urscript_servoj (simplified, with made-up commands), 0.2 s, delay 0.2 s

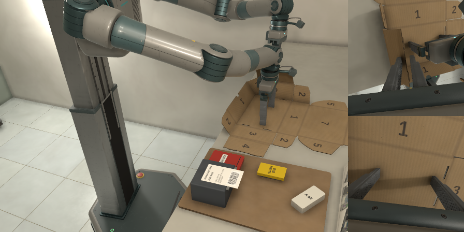R joints 70 1 -97 63 -105 74 -104, 634 67 15, 0 0 -100, -18 -98 0, 128. L joints 55 32 -50 89 71 -99 32, 645 190 150, -4 -24 -97, -20 -95 24, 20. Torso joints 861. Base. Camera 678 -1174 843, -29 78 -55, 96 28 -10
right: servoj([1.2182, 0.0170, -1.7007, 1.1074, -1.8380, 1.2988, -1.8111])
right: rq_move(0)
left: servoj([0.9537, 0.5614, -0.8698, 1.5458, 1.2361, -1.7224, 0.5552])
left: rq_move(215)
set_torso([0.861])
set_base([0.000, 0.000, 0.0000])

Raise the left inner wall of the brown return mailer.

right: servoj([1.2076, 0.0078, -1.7069, 1.0899, -1.8412, 1.2873, -1.8252])
left: servoj([0.9529, 0.5699, -0.8657, 1.5402, 1.2390, -1.7213, 0.5473])
set_base([0.000, 0.000, 0.0005])
